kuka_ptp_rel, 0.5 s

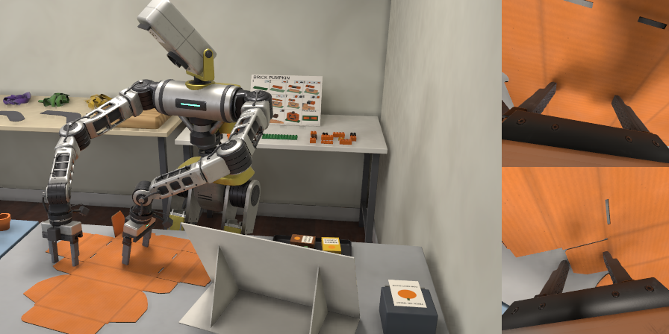R joints 69 26 -89 57 78 -65 30, 574 -190 16, 12 7 -99, -5 100 6, 65. L joints 77 12 -107 77 86 -56 -21, 449 -22 17, 1 -22 -97, 100 4 0, 104. Torso joints 431. Base. Camera 1627 873 853, -86 -37 -36, -39 92 0

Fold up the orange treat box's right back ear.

R: PTP_REL {A1 2.49, A2 2.02, A3 1.74, A4 5.14, A5 2.69, A6 -2.36, A7 1.38}
R: GRIP(64.2)
L: PTP_REL {A1 -0.03, A2 0.12, A3 -0.01, A4 0.11, A5 -0.06, A6 0.09, A7 0.00}
L: GRIP(104.0)
